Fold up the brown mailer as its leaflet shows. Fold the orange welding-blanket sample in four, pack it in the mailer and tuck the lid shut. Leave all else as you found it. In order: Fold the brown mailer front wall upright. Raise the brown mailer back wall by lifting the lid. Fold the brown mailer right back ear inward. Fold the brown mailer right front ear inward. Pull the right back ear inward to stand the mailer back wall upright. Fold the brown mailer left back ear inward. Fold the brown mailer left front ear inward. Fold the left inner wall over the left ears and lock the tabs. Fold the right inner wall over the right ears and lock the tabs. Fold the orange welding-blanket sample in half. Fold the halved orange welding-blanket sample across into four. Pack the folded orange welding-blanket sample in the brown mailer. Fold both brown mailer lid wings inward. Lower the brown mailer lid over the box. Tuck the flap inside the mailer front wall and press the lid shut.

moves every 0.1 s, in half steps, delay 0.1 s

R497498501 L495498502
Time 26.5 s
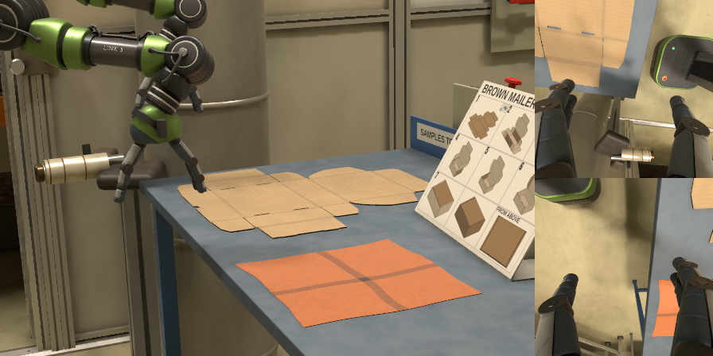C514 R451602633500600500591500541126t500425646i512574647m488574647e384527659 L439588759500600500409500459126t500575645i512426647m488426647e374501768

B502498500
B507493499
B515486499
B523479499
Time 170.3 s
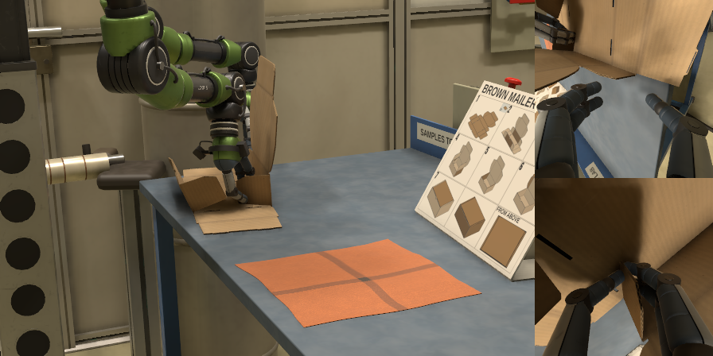C514 R484629715525593526533466588000t500493644i512507646m488507646e442547640 L487618797515572432484569570059t500539646i512462647m488464646e423540763

L512514482t500495500i500505500m500505500
L508516473t500495500i500505500m500505500
L506518469t500494500i500505500m500505500
L505518466t500494500i500505500m500505500
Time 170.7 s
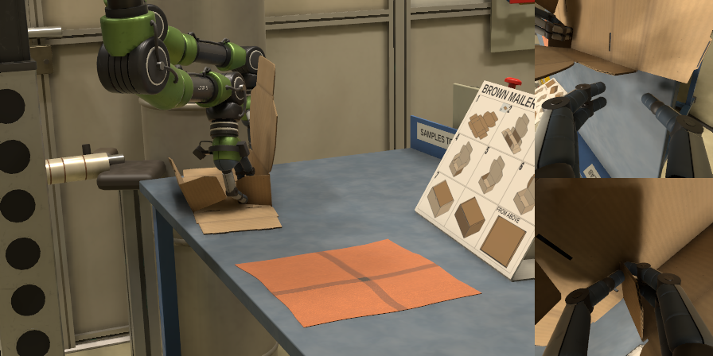C514 R484629715525593526533466588000t500493644i512507646m488507646e442547640 L490621795515572432484570570047t500533646i512467647m488469647e425539764

Ri500483490m500482490 L504516468t500494500i500505500m500505500
L504512472t500494500i500505500m500505500
L503508479t500495500i500505500m500505500
Li500505500
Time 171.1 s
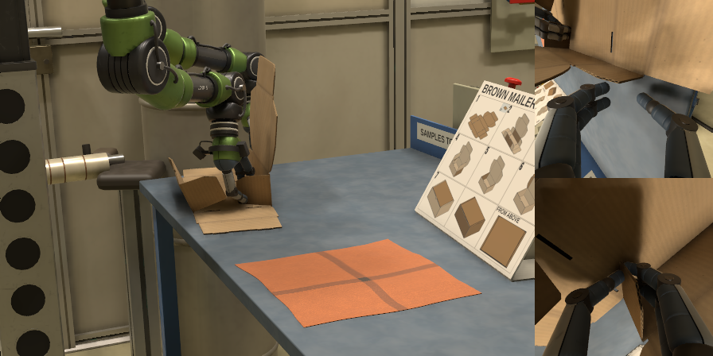C514 R484629715525593526533466588000t500493644i512507646m488507646e442547641 L491624789515572432484569570035t500526646i512473647m488475647e425540761

L499502493t500494498i500504499m500504499
Lt500499500i500502500m500501500
Li500501500
hold
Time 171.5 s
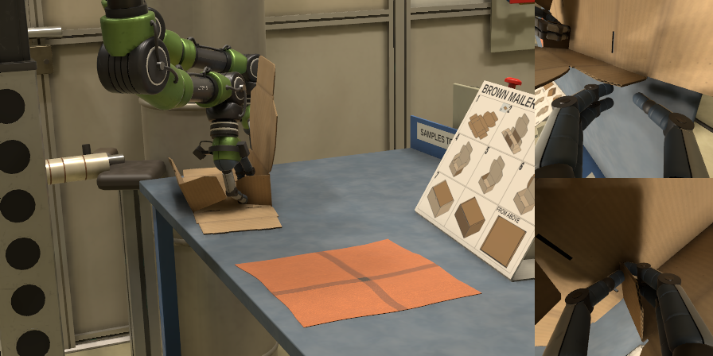C514 R484629715525593526533466588000t500493643i512507646m488507646e442547641 L491624788515572432484569570026t500522645i512478646m488479646e424540760

Lt500501500i500501500
L493502492
L485504485t500499500i500499500
L477504487t500495499i500502500m500503500
L473500494500498500500t500497500i500503500
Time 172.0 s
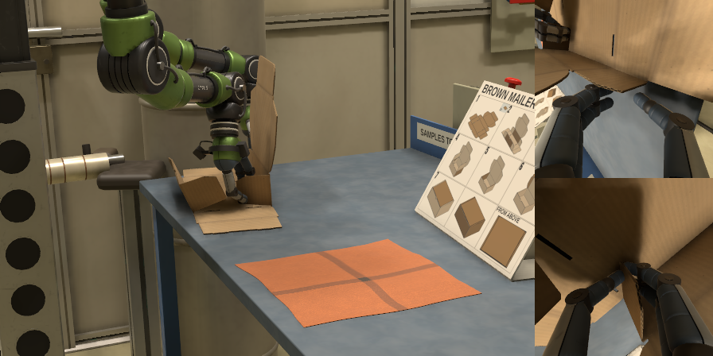C514 R484629715525593526533466588000t500493643i512507646m488507646e442547641 L489625786515572432484569570026t500522646i512478646m488478646e423541759

L468500496t500495498i500504499m500504499
L463500496t500489496i500510497m500509497
L462500490500498500500t500482492i500516495m500515495
L459500487t500482492i500516495m500515495
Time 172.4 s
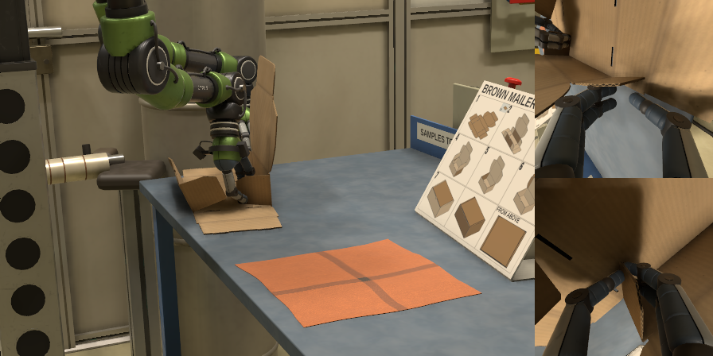C514 R484629715525593526533466588000t500493643i512507646m488507646e442547641 L484625786516572432483569570011t500513643i512484645m488485645e419543757

L460500481500498500500t500486493i500513495m500512495
R499508497 L461502476500498500500t500493498i500507498m500507498
L465502472500496500500t500514508i500490506m500491505
R499506497 L470502467i500487506
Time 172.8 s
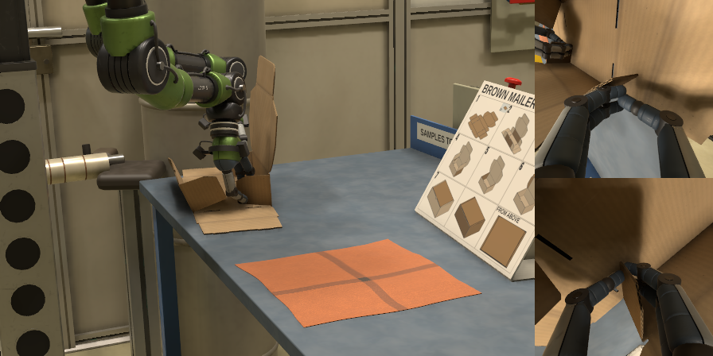C514 R484629715525593526533466588000t500493643i512507646m488507646e442547641 L477625783517572433482569570000t500501638i512494642m488494642e413545752

L474502465499496497500i500486505
R499504497 L478502461499496497500i500489503m500496501
L482502458500494496500
L488502459
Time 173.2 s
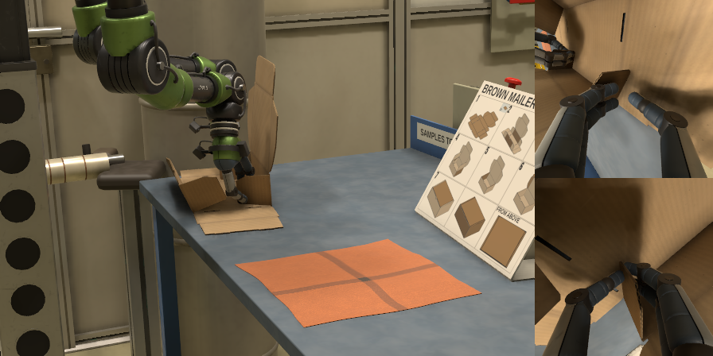C514 R484629715525593526533467588000t500493644i512507645m488507646e442547641 L473626777519572433481570569013t500515646i512484647m488486647e407546746

L494502469
Li500496501
hold
Li500497500
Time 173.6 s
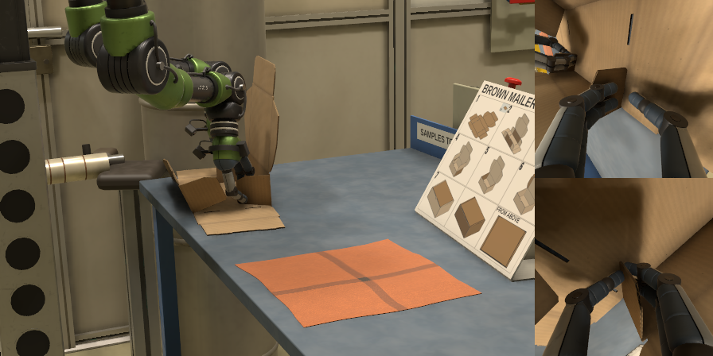C514 R484629715525593526533467588000t500493644i512507645m488507646e442547641 L472626773521571433481570569014t500515646i512483648m488485646e403547742

Li500498500
hold
L498500495502498501500i500499500
L488500484501490498500
L479500472501482498500i500499500
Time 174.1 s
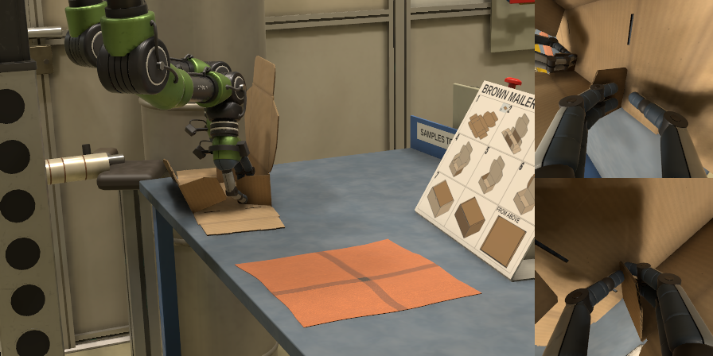C514 R484629715525593526533467588000t500493644i512507645m488507646e442547641 L472626773521571433481570569014t500515646i512483647m488485646e403547742

L479500463501476498500i500499500
Ri500482490m500483492 L490500460503476499500
R498506499 L501500462504476497500
R498508499 L506500464502476496500
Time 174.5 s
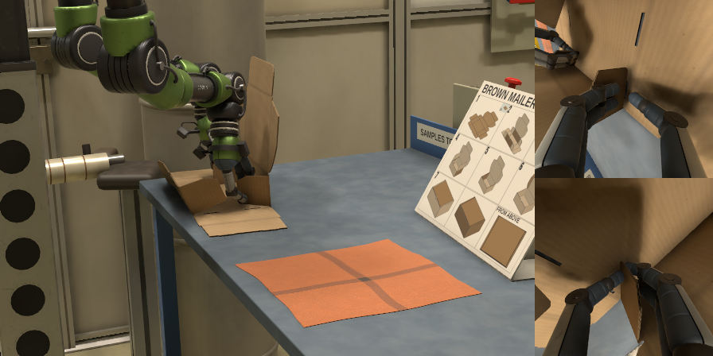C514 R484629715525593526533467588000t500493644i512508646m488506645e442547640 L469626767531572437472570566012t500515646i512486646m488486646e397547736

L507502467502476496500
R498510499 L508502468501476498500m500496502
L511502467501476498500i500501500m500494502
R498510499 L514500471503478499500m500492503
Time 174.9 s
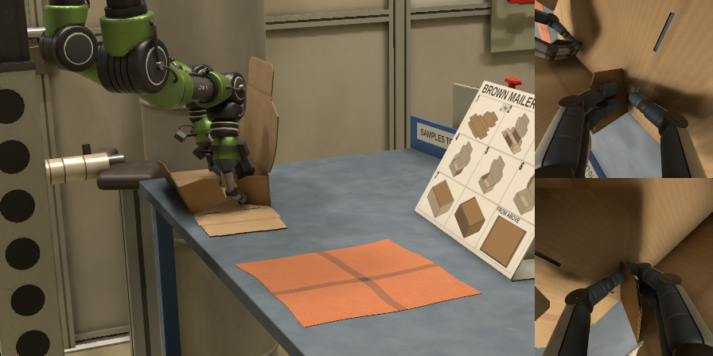C514 R484629715525593526533467588000t500493644i512508646m488506645e442547641 L471626763541571443464570562011t500515646i512484647m488491645e391547732

L515500472503480499500i500502500m500490503
L517498477503482499500m500491503
L515498481501482498500
L515498485501484498500
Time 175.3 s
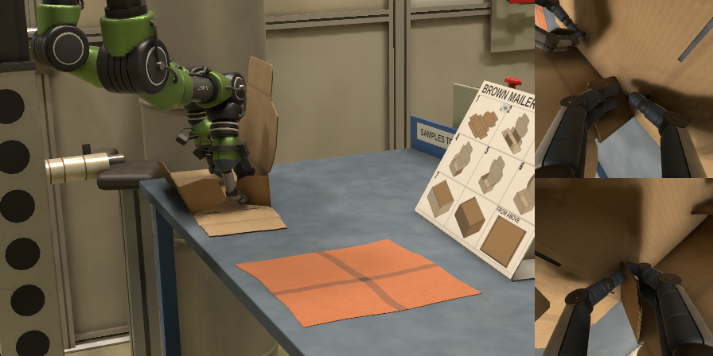C514 R484629715525593526533466588000t500493644i512508646m488506645e442547641 L473626758548572449457570558014t500515646i512485647m488484648e387546730

L513500489501486498500
L511500492501490498500m500498500
L507500495501494498500m500499500
L504498497
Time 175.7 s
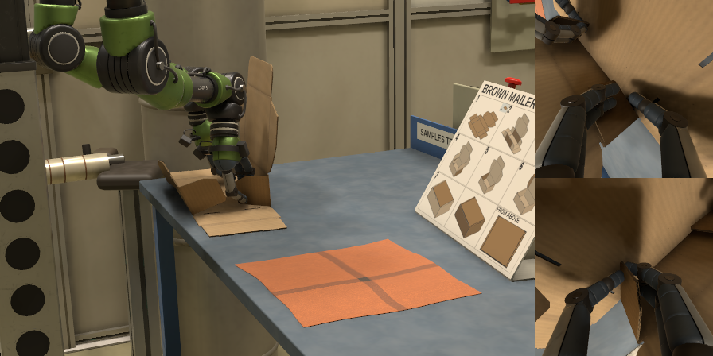C514 R484629715525593526533467588000t500493644i512508646m488506645e442547641 L476626757553571454453570555014t500515646i512485647m488482648e385546730

L501498498500498500500m500500499
hold
Lm500500499
Lm500501500
L492500502500506500500
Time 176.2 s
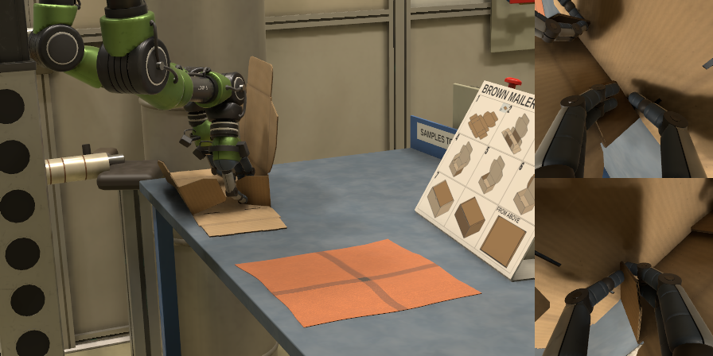C514 R484629715525593526533466588000t500493644i512508646m488506645e442547641 L476626756553571455453570554013t500515646i512485647m488484646e385546730

L481500506499512502500
L468502512499518502500
L462502516498524504500
R498508499 L466502520498528504500
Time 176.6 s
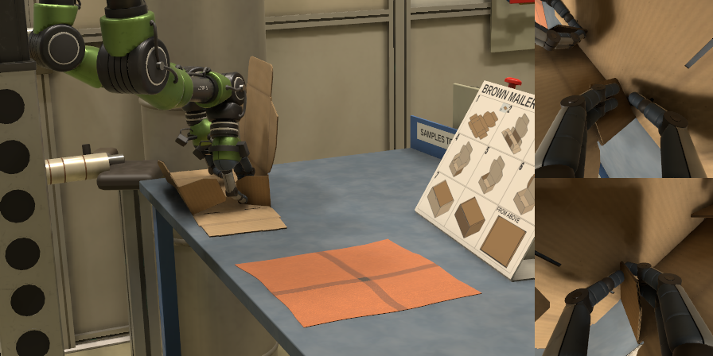C514 R484629715525593526533467588000t500493644i512508646m488506645e442547641 L472626758549571450457570557013t500515646i512485647m488485647e385546729

R498506499 L475502525498528504500
R498504499 L484500530498528504500
R498500499 L484500533498528504500
R498498499 L484494537497528505500
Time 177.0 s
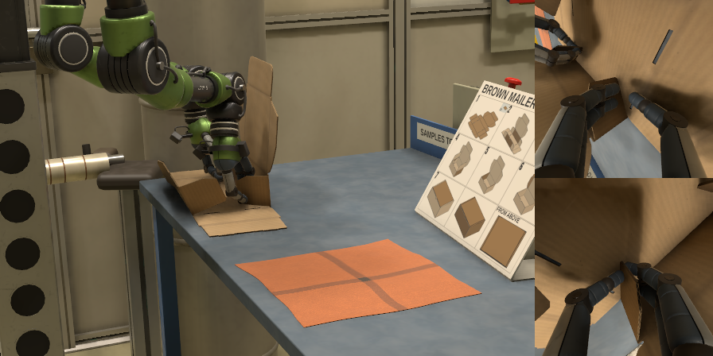C514 R484629715525593526533467588000t500493644i512508646m488506646e442547641 L468626762539571442466570563013t500515646i512485647m488485647e389547730

R498496499 L479490539498526508500
L476486544498526508500
L471484544498524508500
L463484539496520507500
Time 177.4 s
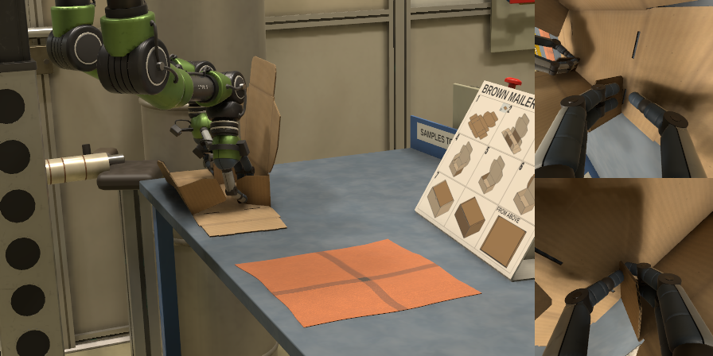C514 R483628715524594526533467588000t500492644i512507646m488506646e441547640 L464625769526572435473570567013t500515646i512485647m488485647e395547735

L452482533499514506500
L441484529499510506500
L434482525
L432484524500504504500
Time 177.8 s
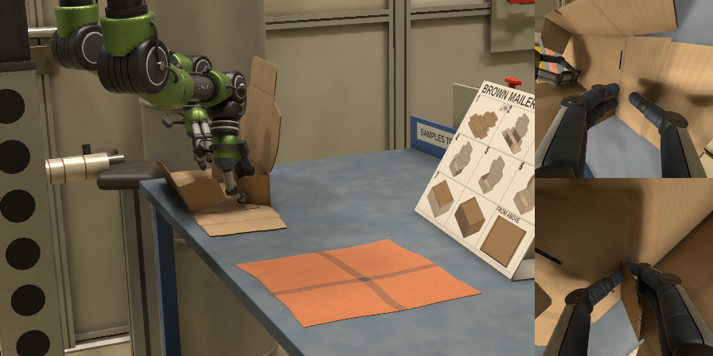C514 R483628715524594526533467588000t500492644i512507646m488506646e441547640 L455622775518572432477570568013t500515646i512485647m488485647e397547737

L433484522497504505500t500495500i500505500m500504500
L432488520497506505500i500506500m500505500
R500502500 L431490514t500494500m500505500
R500504500 L428496506500504504500t500494500i500506500m500505500
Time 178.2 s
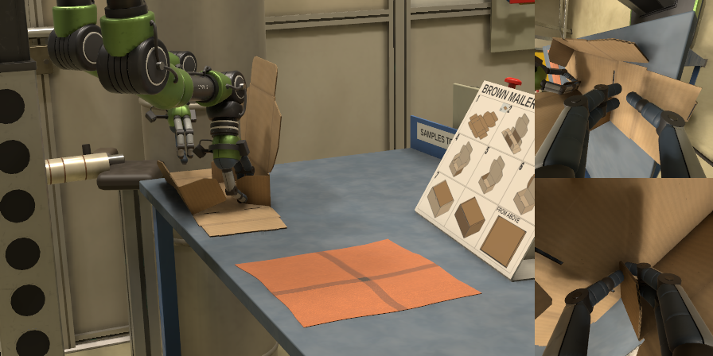C514 R483628715524594526533467588000t500492644i512507646m488506646e442547640 L443619779514571431477570567005t500511646i512489647m488488647e396547735

R498506499 L425502495500504504500t500494500i500506500m500505500
R499508497 L424508488m500505500
R499508497 L426510485501504503500t500497499i500503499m500502499
R499510497 L436512479t500490495i500508496m500507497
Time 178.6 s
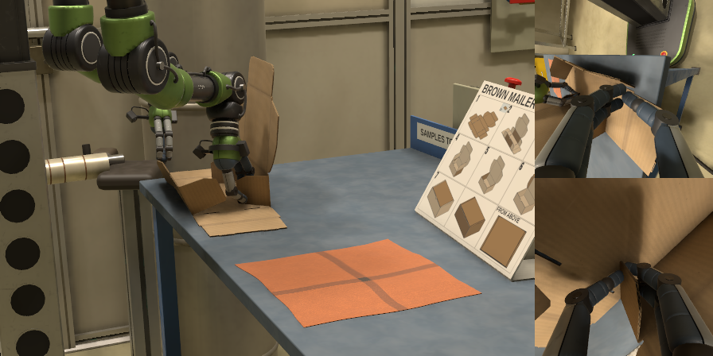C514 R484629715524593526533467588000t500493644i512508646m488506646e442547641 L430620779512571431477570568000t500506646i512495647m488493647e394547730

R499512497 L448516469501502503500t500486493i500511495m500510496
R499514497 L469520458499502502500t500480488i500517491m500516492
R499514497 L483524447t500488494i500511495m500510496
L496524450t500496498i500504498m500503499
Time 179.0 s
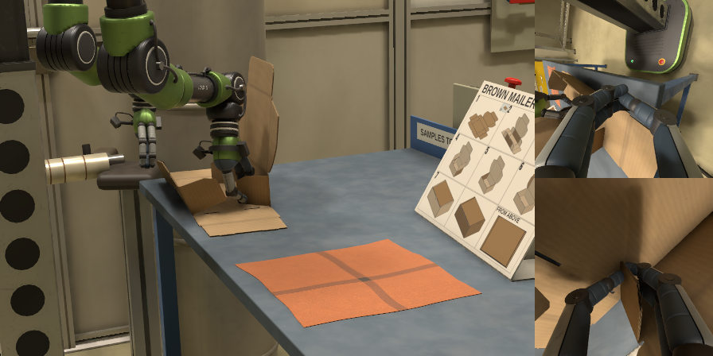C514 R484629715525593526533466588000t500493643i512508646m488506646e442547641 L422623773510571430477570568000t500501644i512497646m488497645e393546724

R499514497 L499518461t500502501i500500501m500499501
L501510478i500499500m500499500
Rt500513494i500488495m500487495 Li500501500m500499500
Li500501499
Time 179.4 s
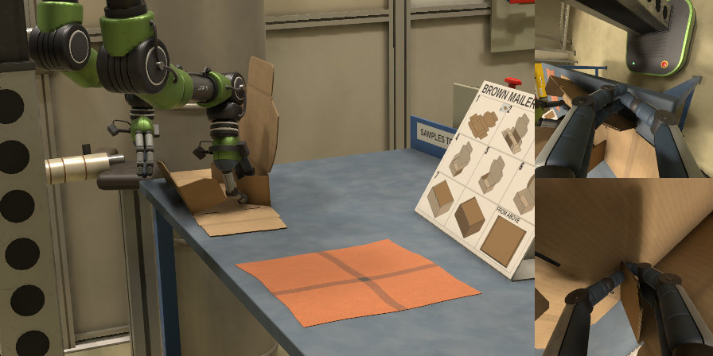C514 R484629715525593527533466588000t500493643i512508646m488506646e442547641 L422626767510571430477570568000t500504645i512496647m488495646e390545719

hold
Ri500485494m500486494 L501500498m500501500
Lt500499499
Li500502499
hold
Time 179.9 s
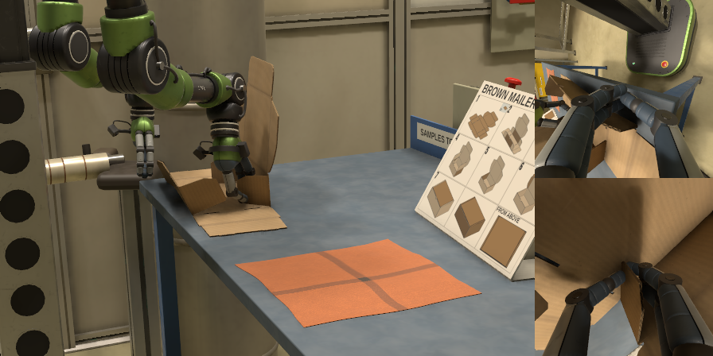C514 R484629715524593527533466588000t500495642i512510647m488507646e442547641 L422626767510571430477570568000t500504644i512496646m488495646e390545719

hold
L514502496
Rt500510496i500484493m500485493 L527504492500498500500m500501499
L537500500
L537494511496498498500
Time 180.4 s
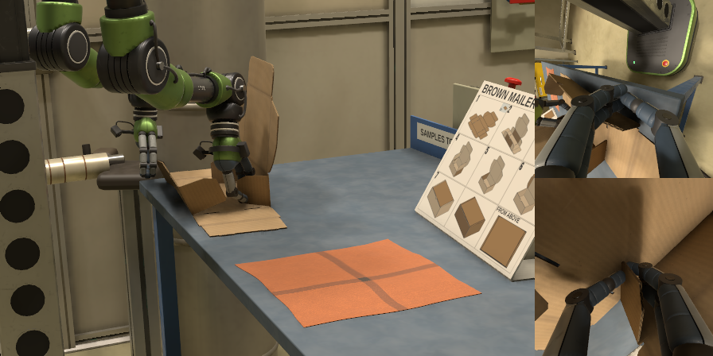C514 R484629715524593527533466588000t500495642i512510647m488507646e442547641 L424627766510571430476570568000t500504644i512496646m488495646e390545719

L539488521496498495500m500501500
L542488523496498495500
L546492521496498495500
L549494518496498495500
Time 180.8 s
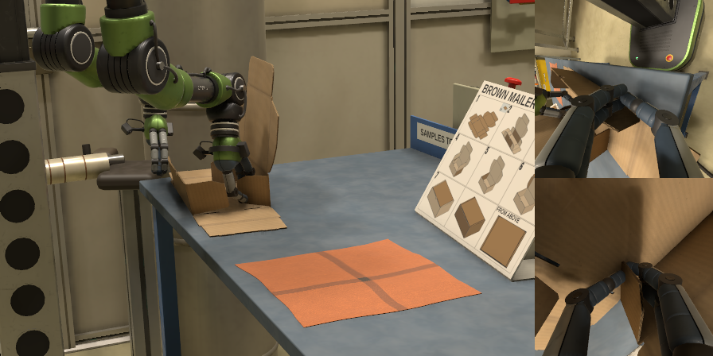C514 R484629715524593527533466588000t500494643i512510646m488507646e442547641 L431625769512569429477572566000t500504644i512496646m488495646e391546724

L552498513494498494500
L555500508492496493500
L557504497489496492500
L552504488488498493500
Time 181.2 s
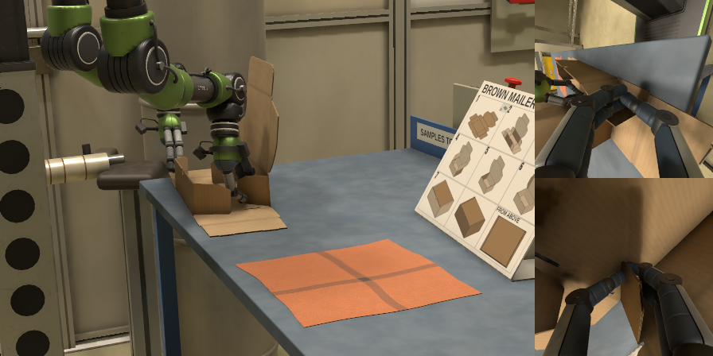C514 R484629715524593527533466588000t500494643i512510646m488507646e442547641 L441625771515566426479575563000t500504644i512496646m488495646e394547731

L547504480486500492500
L540504474485500494500
L533502468487500495500
L525502466489500496500
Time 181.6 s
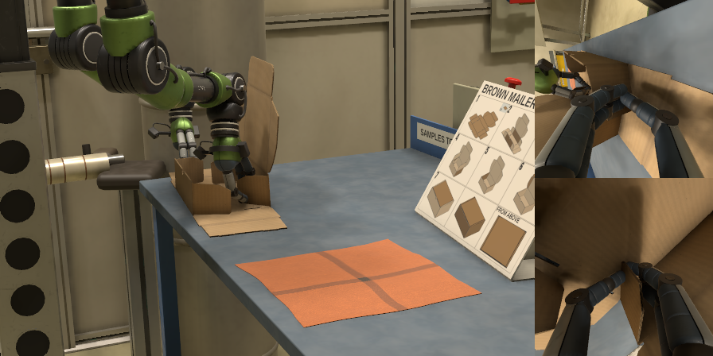C514 R484629716524593527533466588000t500494643i512510646m488507646e442547641 L449625768518559421482581556000t500504644i512496646m488496646e396547735

L516500475
L507500488495500497500
hold
L501500498
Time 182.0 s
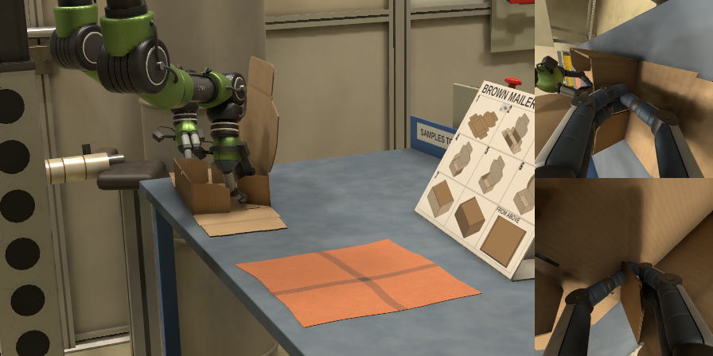C514 R484629715524593527533466588000t500494643i512510646m488507646e442547641 L452625764519555418483584552000t500504644i512496646m488496646e397547736

Rt500509497m500484493
hold
hold
L509504491498500499500
L519508483496502500500
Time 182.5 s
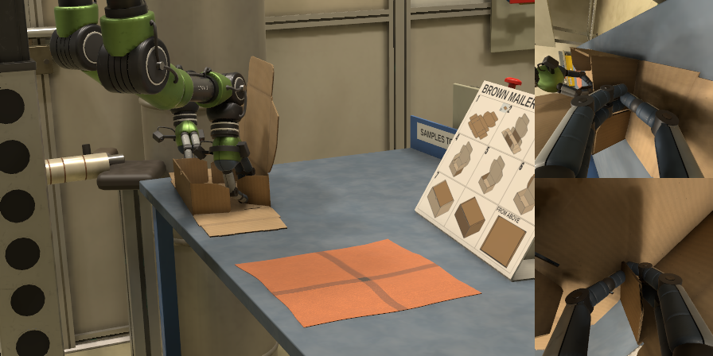C514 R484629716524593527533466588000t500494643i512510646m488507646e442547641 L452625764519554418484584552000t500504644i512496646m488496646e397547736

L521508475496506500500
L516504470498510499500
L508502468500512500500
L504500468500512500500i500501500
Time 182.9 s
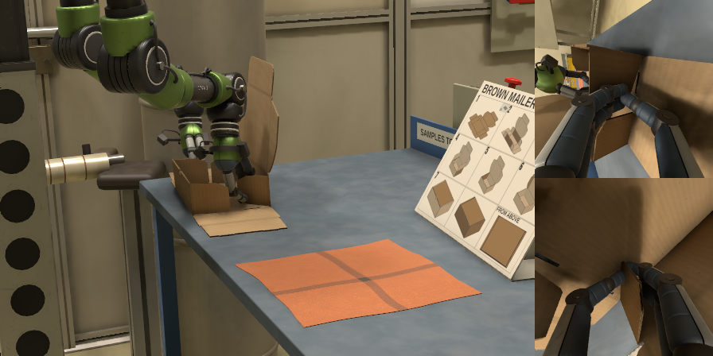C514 R484629716524593527533466588000t500494643i512509646m488507646e442547641 L454626761517552417485585550000t500504644i512497646m488496646e398547738

Ri500483492m500484492 L503500470500510500500
L500500470500510500500
L499500472500510500500
L496500475500510500500
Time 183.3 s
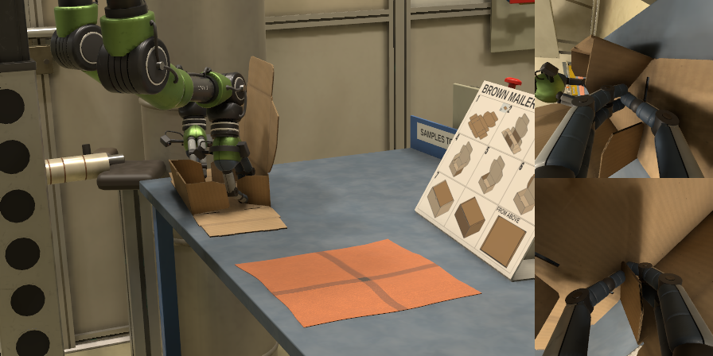C514 R484629716524593527533466588000t500494643i512509646m488507646e442547641 L455627756511553416488585551000t500504644i512497646m488496646e397547736

L494498474500510500500
L493498476500508500500
L492500477500506500500
L492500482500504500500
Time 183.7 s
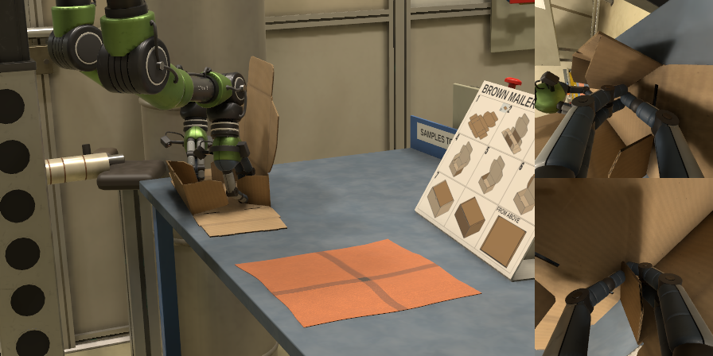C514 R484629716524593527533466588000t500494643i512509646m488507646e442547641 L454626751506553415492585552000t500504644i512497646m488496646e395547735

hold
L497500494
hold
hold
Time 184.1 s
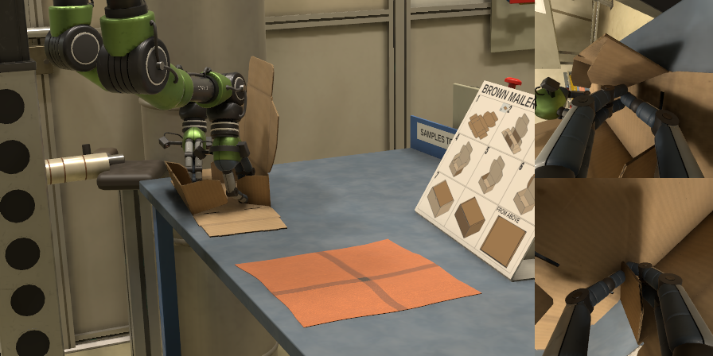C514 R484629716524593527533466588000t500494643i512509646m488507646e442547641 L453627749504553415493585552000t500504644i512497646m488496646e394547734

hold
L502500508500496500500
L505500521500492500500
L508498536500488500500t500499499i500501499
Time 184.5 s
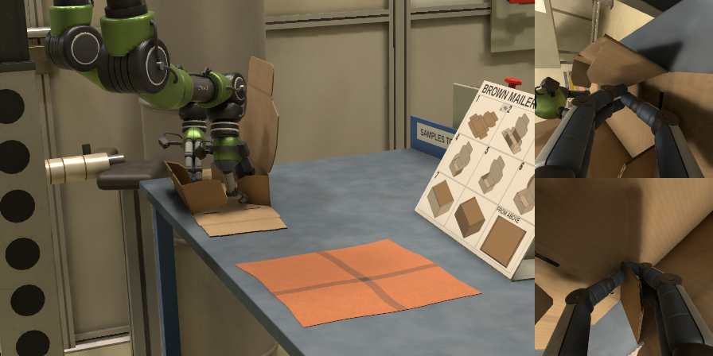C514 R484629716524593527533466588000t500494643i512509646m488507646e442547641 L453627749505553415492585552000t500504644i512496646m488496646e394547734

L509498546500484500500
Rt500508497 L505498553500482500500
L497498555501480498500t500499500
L492494555503484499500
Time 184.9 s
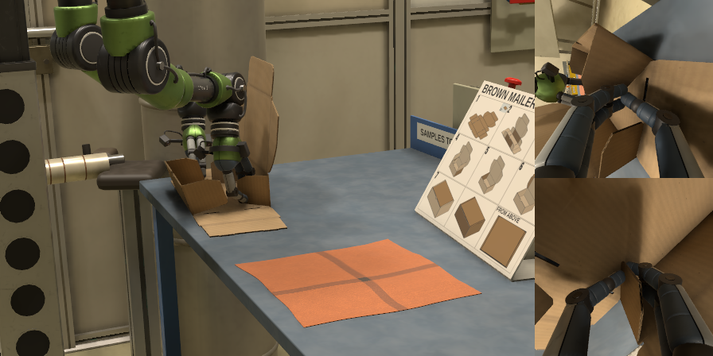C514 R484629716524593527533466588000t500494643i512509646m488507646e442547641 L455626758513552416487585551000t500504644i512496646m488496646e397547736

L491492554504488500500
L491488554506494501500t500502500i500498500m500499500
L490486552506496501500t500505500i500495500m500497500
L492486552507498499500t500511501i500489501m500491501
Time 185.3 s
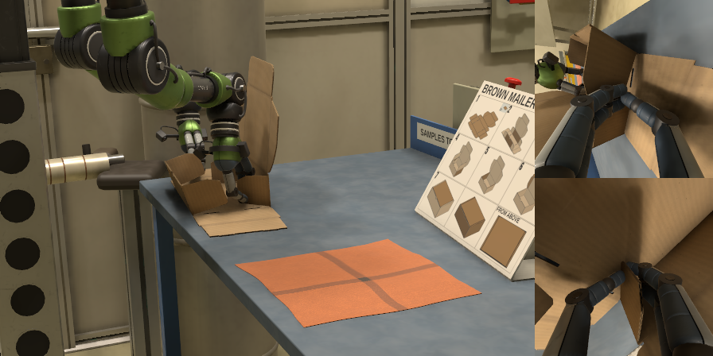C514 R484629716524593527533466588000t500494643i512509646m488507646e442547641 L453625767519554418484584552000t500505644i512496646m488495646e399547739

L492486552507498499500t500507501i500493501m500495501
L491490554507500499500t500510501i500491501m500491501
L491492554t500505500i500495500m500495500
L492494557504500500500t500507500i500493500m500492500
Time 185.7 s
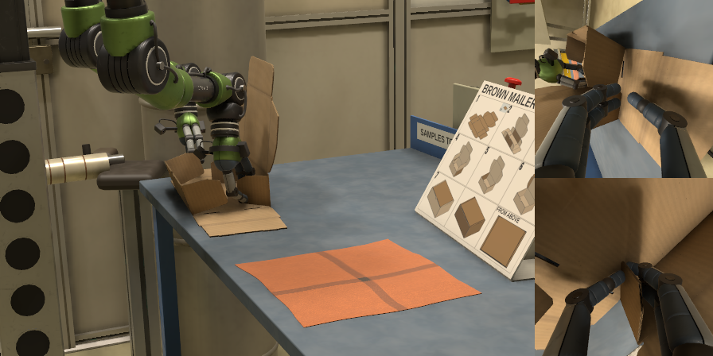C514 R484629716524593527533466588000t500494643i512509646m488507646e442547641 L452623777520557421484582555011t500515645i512486647m488488647e400547742

L492496557504500500500t500503500i500496500m500496500
L492496557507498499500t500505500i500494500m500493500
L492498555i500496500
L493500553505500498500t500504500
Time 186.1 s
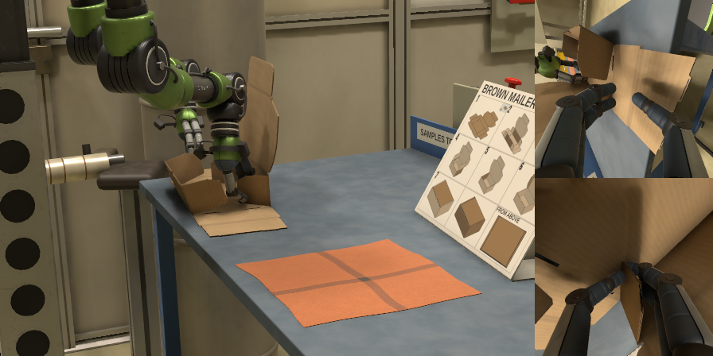C514 R484629716524593527533466588000t500494643i512509646m488507646e442547641 L450622787521560423484580557023t500521645i512480647m488481647e403546748

L491508550504500500500i500498500
L491518545m500499500
L490528538
L494536524
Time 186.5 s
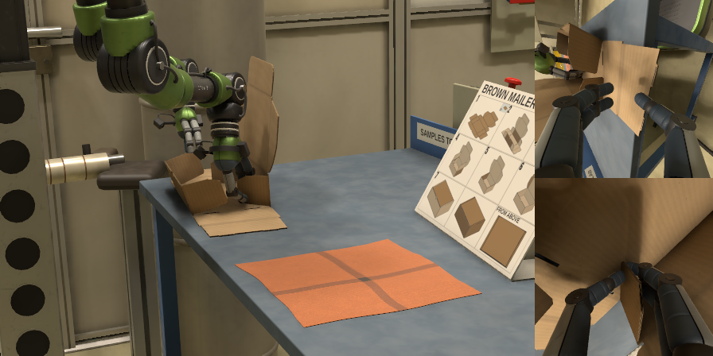C514 R484629716524593527533466588000t500494643i512509646m488507646e442547641 L449624796521561424484579559029t500524645i512478647m488478647e406545754

Rt500507498 L496542511
L498540499
L500530496
L501518494
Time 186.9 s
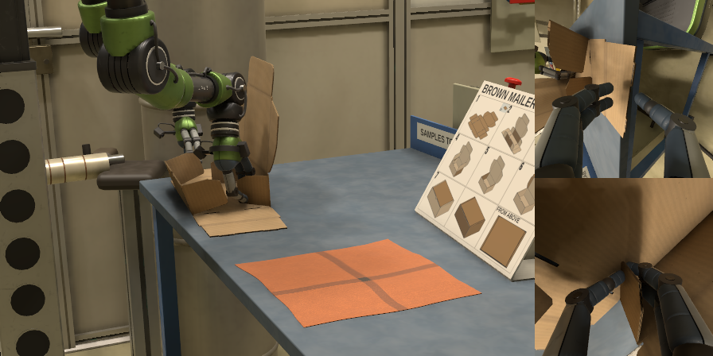C514 R484629716524593527533466588000t500494643i512509646m488507646e442547641 L448631798521561424484579559029t500524645i512477647m488478647e408544760

hold
hold
hold
L501498489
L504498480
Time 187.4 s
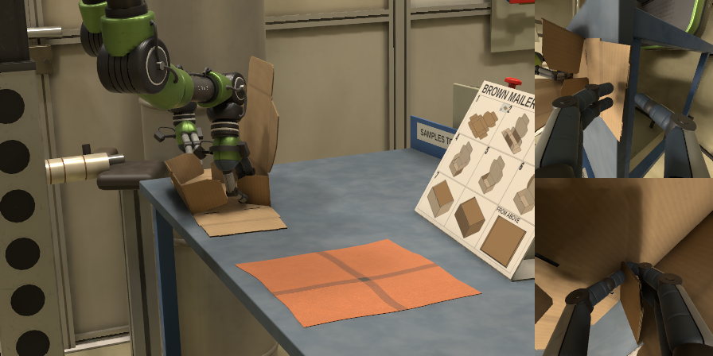C514 R484629716524593527533466588000t500494643i512509646m488507646e442547641 L448633798521561424484579559029t500524645i512477647m488478647e408544761

L506496472
L507494470
L505488478
Ri500482491m500483491 L502482488
